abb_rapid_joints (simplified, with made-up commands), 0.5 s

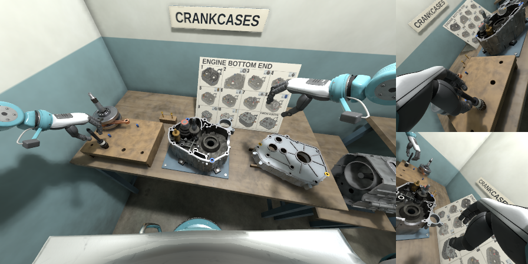R joints 66 82 -56 122 89 -41 -1, 473 -277 303, 23 18 -96, 74 60 29, 48, tips 15 15 125, 21 78 125, 4 78 126. L joints 71 84 -80 97 110 -40 -39, 469 417 171, 4 -4 -100, -78 62 -6, 26, tips 15 -27 124, 24 -68 125, 6 -68 125. Torso joints 315. Base. Camera 140 -2 603, 61 -1 -79, -2 -100 0
T_ROB_R: MoveAbsJ [65.8,82.5,-55.6,122.0,89.5,-41.3,-1.2], v10, fine, tool0;
T_ROB_R: g_MoveTo 47.7;
T_ROB_R: Set_thumb [14.8,15.4,124.5];
T_ROB_R: Set_index [20.9,78.0,125.4];
T_ROB_R: Set_middle [4.1,78.4,125.5];
T_ROB_L: MoveAbsJ [71.1,83.7,-79.6,97.1,110.2,-40.5,-38.9], v10, fine, tool0;
T_ROB_L: g_MoveTo 25.7;
T_ROB_L: Set_thumb [15.3,-26.9,123.8];
T_ROB_L: Set_index [23.7,-67.5,125.1];
T_ROB_L: Set_middle [6.3,-67.7,125.3];
Set_torso [315.5];
Set_base [0.0,0.0,0.0];

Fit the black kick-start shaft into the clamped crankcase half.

T_ROB_R: Set_thumb [14.9,15.2,124.5];
T_ROB_R: Set_index [20.9,78.2,125.9];
T_ROB_R: Set_middle [4.2,78.5,125.7];
T_ROB_L: MoveAbsJ [69.8,83.1,-80.1,96.4,110.6,-38.7,-40.0], v30, fine, tool0;
T_ROB_L: g_MoveTo 28.4;
T_ROB_L: Set_thumb [15.3,-24.7,124.1];
T_ROB_L: Set_index [23.8,-68.6,125.2];
T_ROB_L: Set_middle [6.3,-68.4,125.5];
Set_base [-0.2,0.2,0.0];
